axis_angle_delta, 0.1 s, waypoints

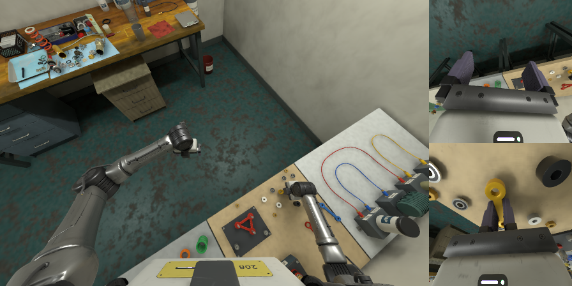R 257 -433 32, 0 0 -100, -100 -10 0, 13. L 432 122 266, 0 0 -100, 0 -100 0, 94. Base. Camera 216 -1 927, 37 0 -93, -1 -100 0

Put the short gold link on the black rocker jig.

right position: -2.6 2.8 2.7; gripper: 0.9
left position: -0.1 0.0 0.0
base: 0.0 0.0 0.0
